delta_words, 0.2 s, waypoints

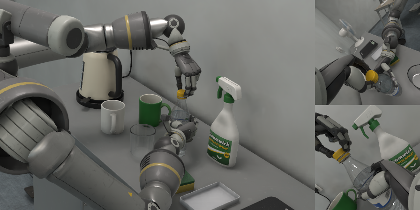R 116 749 1457, -29 11 95, 96 -1 29, 50, tips 13 7 106, 18 69 105, 3 70 105, -10 72 102, -22 74 92. L 122 651 1451, 1 100 -1, -54 2 84, 21, tips 11 -22 104, 18 -58 105, 5 -53 105, -8 -36 47, -19 -35 43. Camera 865, 3 43 90, 100 -7 0

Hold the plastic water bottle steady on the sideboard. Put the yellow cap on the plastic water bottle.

R right 1 down 3 tipaway 0 close 14t498537492i499481497m500492498r500492500l499499500 L right 1 down 1 away 1 tipaway 1 ccw 1 close 15t504467485i499521492m500513494r500500500l500501501
